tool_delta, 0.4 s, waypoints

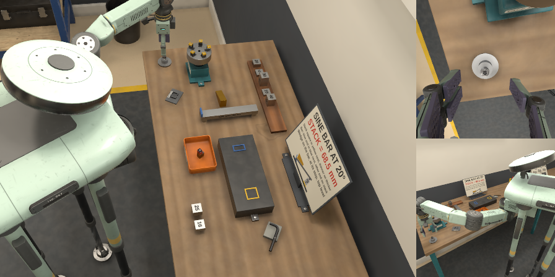R -111 1231 1356, 0 100 0, 2 0 -100, 70. Base. Camera 1329, 5 81 59, 100 -6 0

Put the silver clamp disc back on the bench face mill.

R502499568500500500469 B500500500
